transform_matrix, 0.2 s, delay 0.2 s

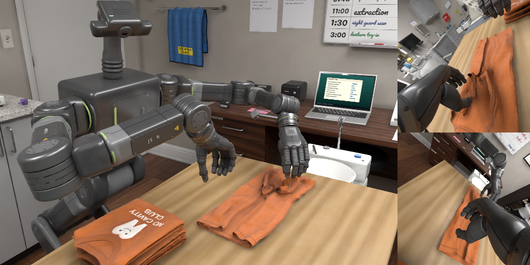R 417 -39 121, 0 0 -100, 0 100 0, 34, tips 15 22 124, 21 71 125, 4 72 125, -13 72 122, -27 74 109. L 535 204 57, 13 -19 -97, -55 80 -23, 40, tips 15 -20 124, 21 -74 125, 4 -75 125, -12 -75 122, -28 -77 109. Base. Camera 882 -752 543, -54 77 -34, 82 57 -2
right matrix: -1.000 -0.002 -0.002 0.417 -0.002 1.000 -0.001 -0.039 0.002 -0.001 -1.000 0.121; gripper: 0.034; thumb: 0.015 0.022 0.124; index: 0.021 0.071 0.125; middle: 0.004 0.072 0.125; ring: -0.013 0.072 0.122; little: -0.027 0.074 0.109
left matrix: -0.827 -0.547 0.130 0.535 -0.562 0.804 -0.193 0.204 0.001 -0.233 -0.973 0.057; gripper: 0.040; thumb: 0.015 -0.020 0.124; index: 0.021 -0.074 0.125; middle: 0.004 -0.075 0.125; ring: -0.012 -0.075 0.122; little: -0.028 -0.077 0.109
base: 0.000 0.000 0.000

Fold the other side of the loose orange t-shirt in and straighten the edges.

right matrix: -1.000 -0.002 -0.002 0.417 -0.002 1.000 -0.002 -0.039 0.002 -0.002 -1.000 0.121; thumb: 0.015 0.023 0.125; index: 0.021 0.072 0.125; ring: -0.012 0.071 0.122
left matrix: -0.860 -0.493 0.132 0.535 -0.511 0.832 -0.217 0.203 -0.003 -0.254 -0.967 0.033; gripper: 0.039; thumb: 0.015 -0.019 0.124; index: 0.021 -0.073 0.125; little: -0.028 -0.078 0.109
